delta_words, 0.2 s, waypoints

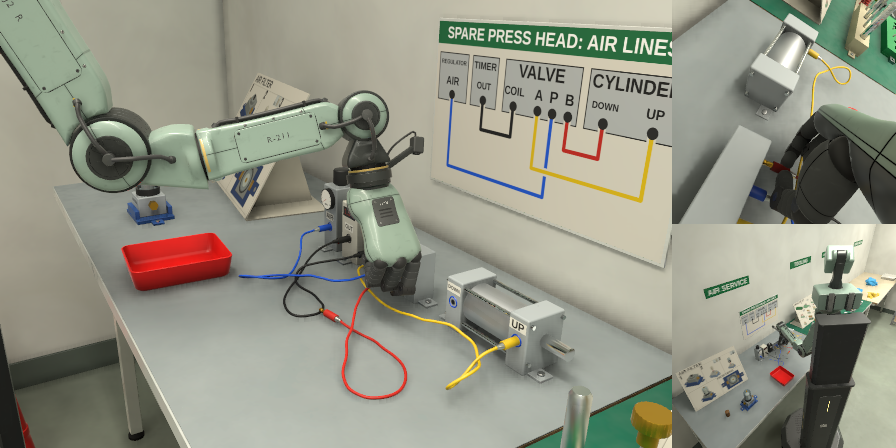R 79 418 876, -9 93 37, 37 37 -85, 0, tips 22 44 128, 25 66 130, 8 54 75, -13 51 67. Base. Camera 455, 0 34 94, 100 0 0

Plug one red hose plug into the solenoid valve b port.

R right 7 down 1 away 4 tipaway 0 open 1t503516491i504483489m500499501r500500500 B500500500
